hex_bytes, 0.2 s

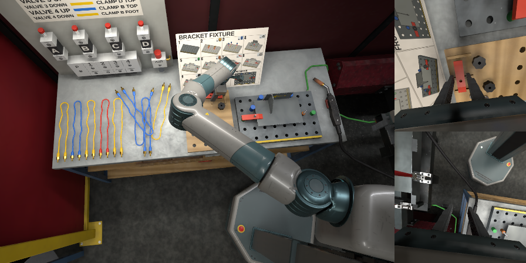R 818 1038 343, 0 100 0, -99 0 -11, 46. L 96 1176 555, -14 99 -1, 9 0 -100, 38. Base. Camera 1199, 1 96 29, 100 -2 0

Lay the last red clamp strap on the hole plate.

800800800800800800A3B7FB7FB7FB7F6802802FFF800800800
